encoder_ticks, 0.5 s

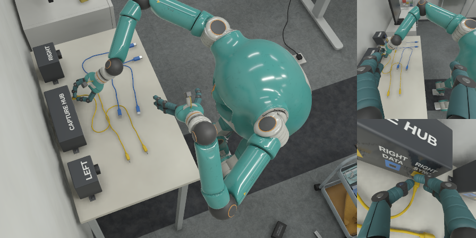R joints 115 76 -104 105 -138 51 -33, 673 -299 49, 73 -12 -68, 23 -89 40, 7, tips 0 -13 144, 12 3 143, -12 21 147. L joints 92 54 -3 119 -64 83 -93, 368 45 383, -2 -88 -47, -100 6 -7, 126, tips 0 75 145, 12 -74 147, -12 -74 147. Torso joints 391. Base. Camera 696 732 1621, -21 -43 -88, -92 39 3
3354,2913,869,3242,480,2632,1677,7,0,-13,144,12,3,143,-12,21,147,3092,2664,2017,3401,1321,2997,985,126,0,75,145,12,-74,147,-12,-74,147,391,0,0,2048

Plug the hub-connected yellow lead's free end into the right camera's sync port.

3396,2937,903,3346,516,2821,1789,34,0,-26,145,12,24,147,-12,25,146,3091,2664,2017,3400,1321,2998,984,126,0,75,145,12,-74,147,-12,-74,147,391,0,0,2048
